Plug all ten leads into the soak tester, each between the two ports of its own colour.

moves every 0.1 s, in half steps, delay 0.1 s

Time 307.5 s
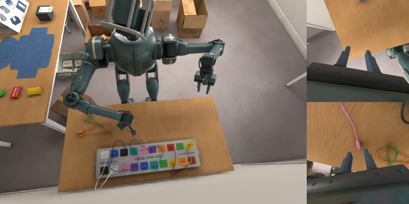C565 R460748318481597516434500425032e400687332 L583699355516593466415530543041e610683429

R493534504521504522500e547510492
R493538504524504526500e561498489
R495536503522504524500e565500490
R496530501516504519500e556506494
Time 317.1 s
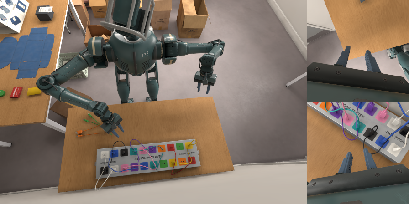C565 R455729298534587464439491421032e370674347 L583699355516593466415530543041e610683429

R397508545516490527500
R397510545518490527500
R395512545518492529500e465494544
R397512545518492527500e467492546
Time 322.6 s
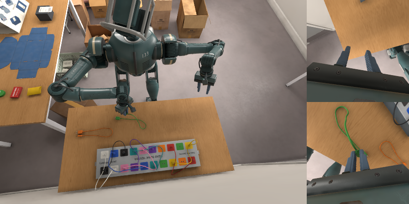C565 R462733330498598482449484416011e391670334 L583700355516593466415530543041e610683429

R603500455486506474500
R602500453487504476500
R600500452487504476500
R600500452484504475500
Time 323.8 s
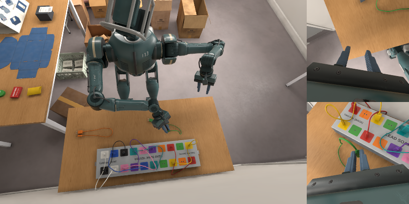C565 R530733302544577454433494426011e433684330 L583699355516593466415530543041e610683429

R575522457489504480500
R554536464493502485500
R527536474
R507528484498500498500
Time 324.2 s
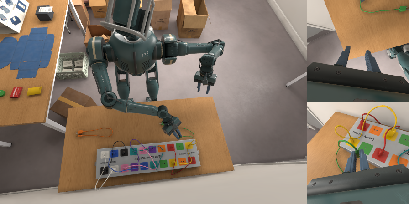C565 R550737292555564447431500428011e447692335 L583699355516593466415530543041e610683429

R496516493
hold
R498502498
hold
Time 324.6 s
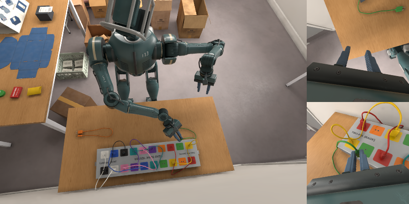C565 R551740290556563446431500428011e448694336 L583699355516593466415530543041e610683429

hold
hold
R501500484498500498500
R503500467495498497500
R504500462
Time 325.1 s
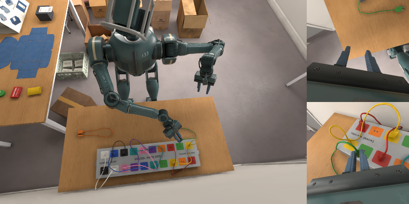C565 R551741288556563446431500428011e449694336 L583699355516593466415530543041e610683429

R503502467
R501504477
R499508488
R499510496
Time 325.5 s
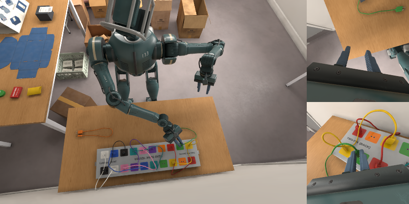C565 R552741281557561446431500427011e451694337 L583699355516593466415530543041e610683429

R500510498
R500512500
R500514500
R500520500
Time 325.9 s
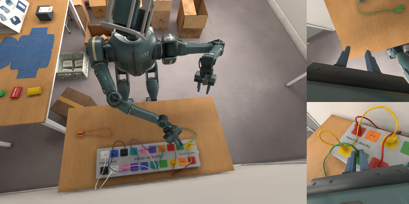C565 R552743281557561445431500427011e452696337 L583699355516593466415530543041e610683429

R498526500
R498524500502500502500
hold
hold
R498534500
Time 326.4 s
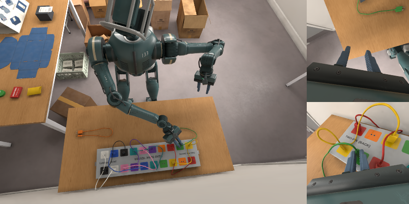C565 R552745281558560445431499427011e452697338 L582699355516593466415530543041e610683429

R498548500
R498552500
R500552500
hold
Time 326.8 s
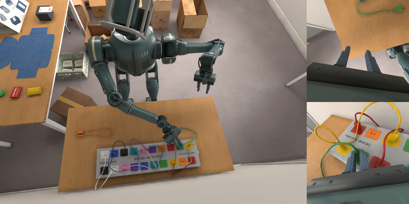C565 R552747281559558444432499427011e452699339 L582699355516593466415531543041e610683429

R498546500
R498528500e509494502
R500510500
R500502500
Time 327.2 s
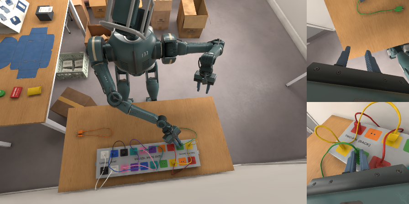C565 R552747281559558444432500427011e452698338 L582699355516593466415531543041e610683429

R500498500
R500496500
hold
hold
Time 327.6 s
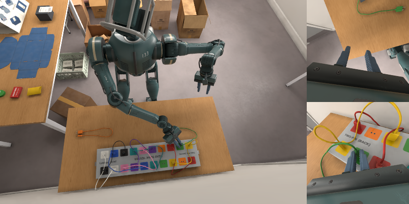C565 R552747281558561445431500427011e452697338 L583700355516593466415530543041e610683429

R500496500502500500514 L495504497501494504500
R498494502 L488508492502486508500
R491486508 L476516485503478514500
R479482517500500502522 L468522476504472518500
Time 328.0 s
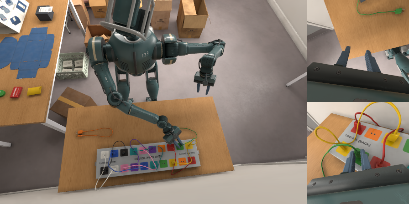C565 R552746281558561446431500427021e452696338 L582700354515593468412527539041e610682428

R462464533501502504500 L464526473504468520500
R447446548503502505500 L462526474504468520500
R432442554504502507500 L460528474504468518500
R419448550506504511500 L461528472506468517500
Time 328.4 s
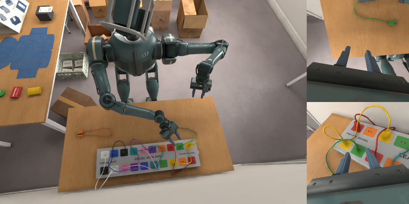C565 R544738288556563446431499428043e441692333 L574706348508596473403513519041e611676421

R409458542507504513500e420456482 L461526472506466517500
R401468536507504513500e420458489 L462526474508466517500
R396478531507504513500e413464494 L462526474508468517500
R394480529507504513500 L460528474508468517500e494478460
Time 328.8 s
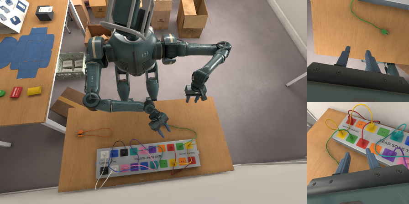C565 R525728297549569447429496430043e423683329 L565711342501598479400500494041e611670411

R393482527507504513500 L462526474507468515500
R393478527507504513500 L461522472507466515500
R391482528507504513500 L462528474511466514500
R393480527507504513500 L464528473511468514500
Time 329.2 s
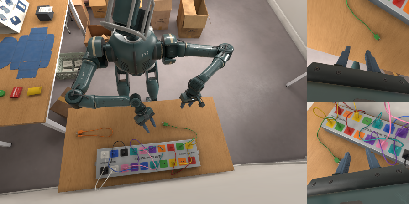C565 R502724304541575449427493432043e404677330 L557717336494599485405489469041e609666402

R393480527507504513500 L462528474511468514500
R393480527507504513500e416474537 L462528474511466512500
R393482527507504515500e417474542 L462528474511466512500
R391482528505504515500e421478550 L464530473513468512500
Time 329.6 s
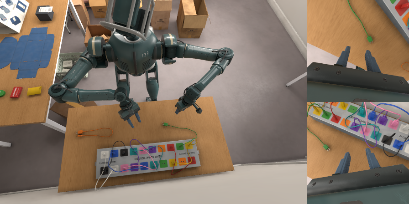C565 R482719309534580451426490433043e386672336 L549723331488599491416485449041e605663391

R394482529507504513500e420482558 L466534475513468512500
R393480527507504513500 L466532475513468512500
R391480528507504513500 L466534477514468509500
R391480528507506513500 L469538478514468509500e477504460
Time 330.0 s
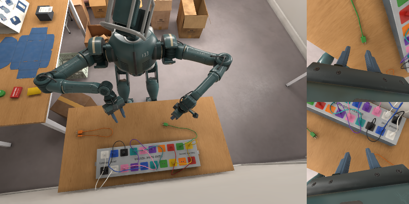C565 R456714316524585453426485435043e368668349 L540730325479598498435484426041e601664381

R391480528507506513500 L471542482516466509500
R392480529505504513500 L476544483516466509500
R394480529505504513500 L483544487516468509500
R393480527507504515500 L490538492516470507500
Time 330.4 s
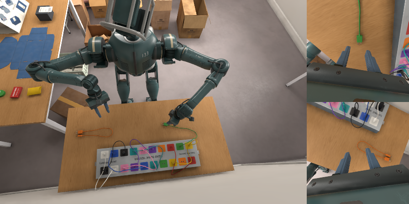C565 R433709322514589456425481437043e353669367 L534740320473596504457491410041e596666373

R391478528507504515500 L495528495513476505500
R389478528507506513500 L498518498511482504500
R392480529505506513500
R396480529505504513500
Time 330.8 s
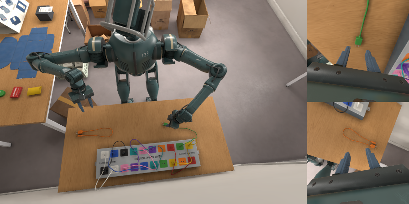C565 R409705328504591459425476439043e345674387 L532746319467594508475500403041e595670370

R403482525507504513500 L500500500500500500500
R417484522507506513500
R442488515504504509500
R465492510502502508500
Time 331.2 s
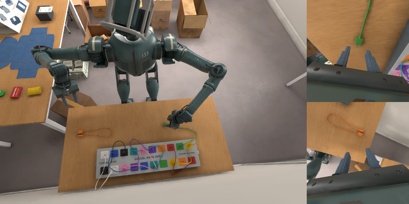C565 R389701333494593463425471440043e342679402 L532746319467594508476500403041e595670370

R484496503
R494500501500502502500
hold
hold
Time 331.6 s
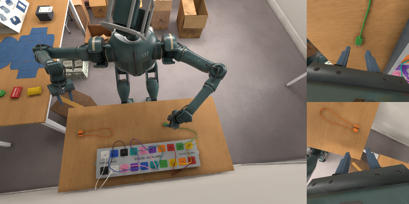C565 R384700334491593463426469441043e342679404 L532746319467594508476500403041e595670370

L498508500502500508500
L496518501503500516500
L494528501505500523500
L492534500506500529500
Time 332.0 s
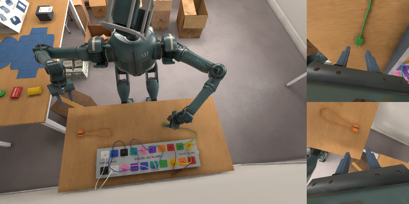C565 R384700334491593463426469441043e342679404 L532748319462592510476500403041e595672371

L492538502509502533500
L494536501509502533500
L496530501505500525500
L496524501504500518500
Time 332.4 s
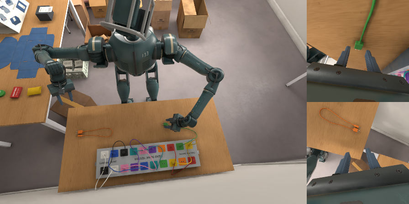C565 R384700334491593463426469441043e342679404 L530755319444582515475500403041e596683371

R500500500 L498516500502500510500
L500510500
hold
hold
